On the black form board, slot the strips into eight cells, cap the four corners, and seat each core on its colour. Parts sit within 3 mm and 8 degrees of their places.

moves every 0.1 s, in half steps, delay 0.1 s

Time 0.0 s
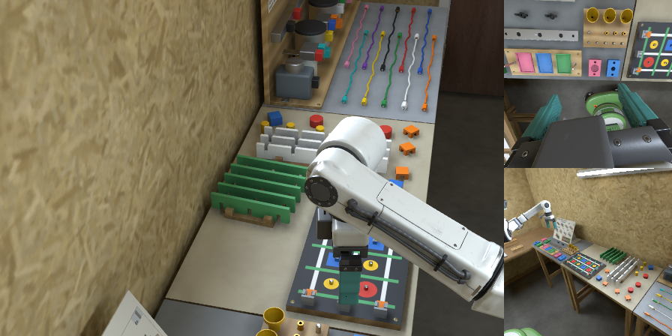C536 R523690441500600500505500600094e587658396

hold
B501498499
B503492498
B505485496
B507477494
B510470492
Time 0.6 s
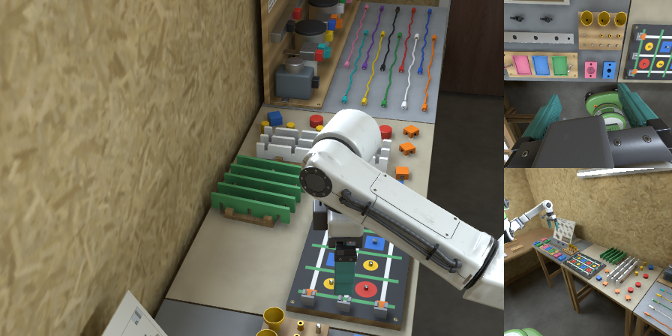C536 R522690448500600500506500600094e586658401

B513463491
B514457489
B516452487
B517447486
B519443485
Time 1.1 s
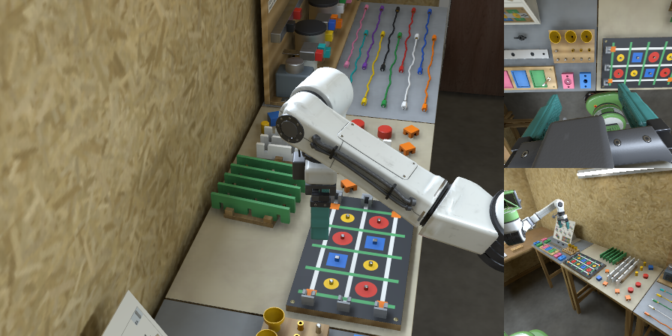C536 R515690481500600500511500599094e578658429

B520440484
B520437483
B521435482
B521435482
R500500500 B521436483
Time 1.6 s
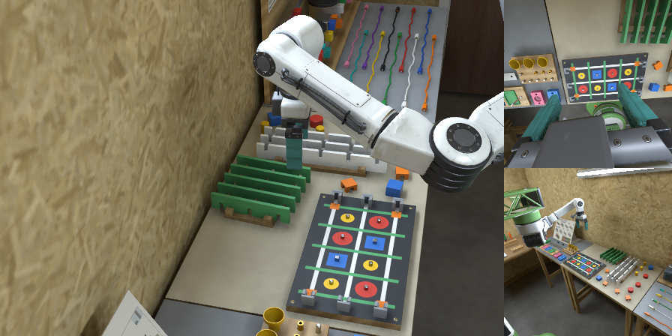C536 R508690532500600500517500599094e567658475

B521437484
B520439484
B519442484
B518446485
B516450487
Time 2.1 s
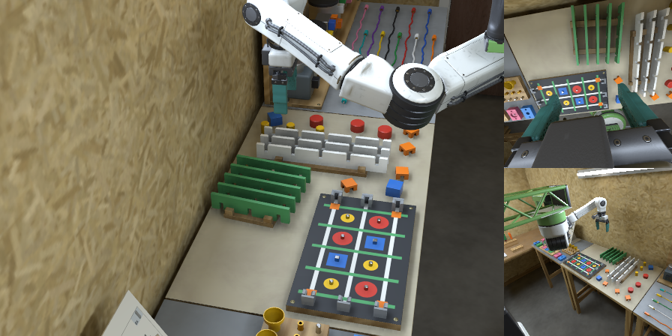C536 R505690581500600500523500597094e560658521

B514455488
B513462490
B511469492
B508475493
B506482495
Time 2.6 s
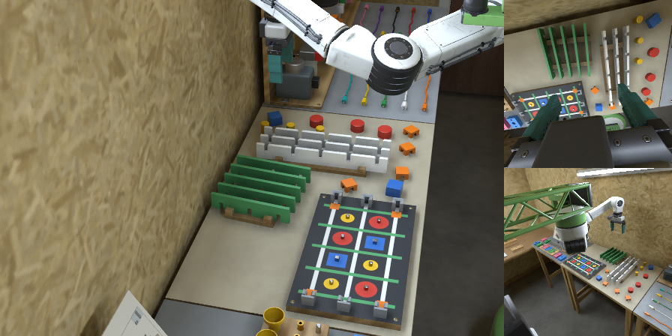C536 R504690612500600500527500596094e557658553

B503490497
hold
hold
hold
hold
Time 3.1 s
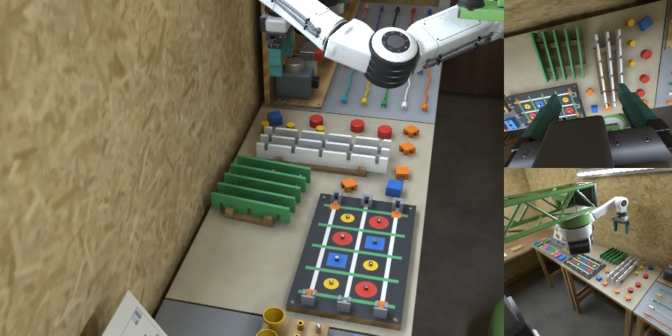C536 R504690618500600500528500596094e556658560

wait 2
E505502
E523511
E553525
E586541
E615554
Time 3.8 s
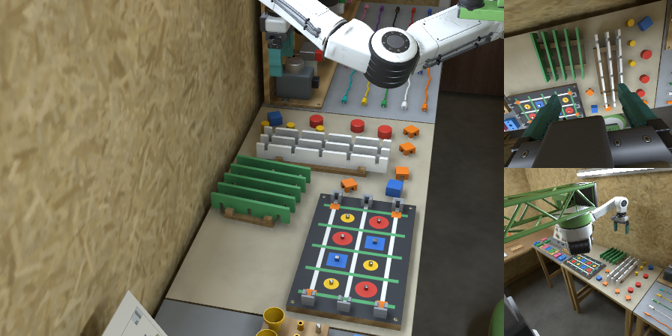C536 R504690618500600500528500596094e556658560

E632562
E637564
E629560
E608550
E577536
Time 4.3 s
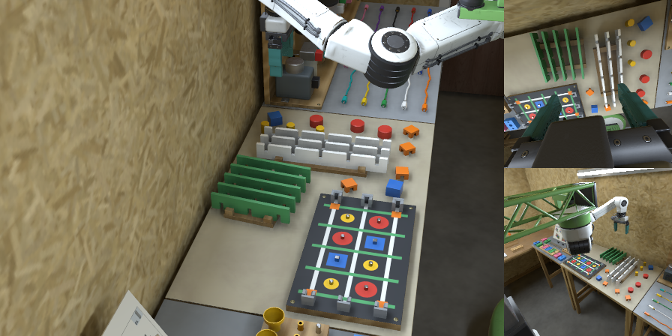C536 R504690618500600500528500596094e556658560

hold
hold
hold
hold
hold
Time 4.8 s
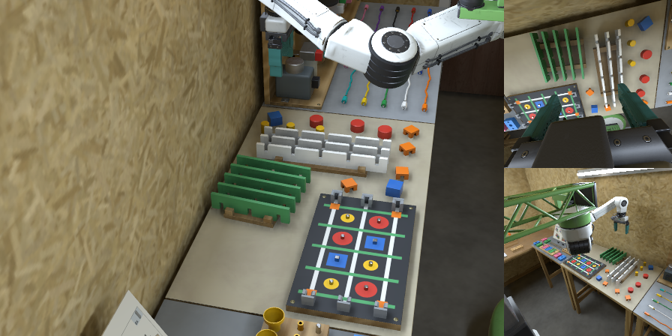C536 R504690618500600500528500596094e556658560

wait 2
R509518502500500500460e504498493
R518540503500500500460e511502482
R524562505500500500460e514498477
R531578508e519500472
R536592508500498500460e517514478
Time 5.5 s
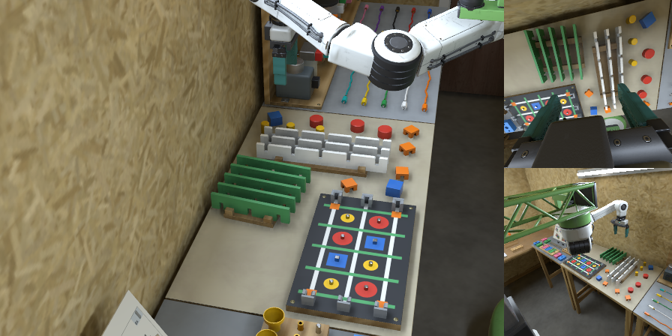C536 R507698619500600500528500596090e558658556

R540600509500498500460e520540482
R543604510502500499460
R542604509502500499463
R542604509500498500500
R540602509e521558500
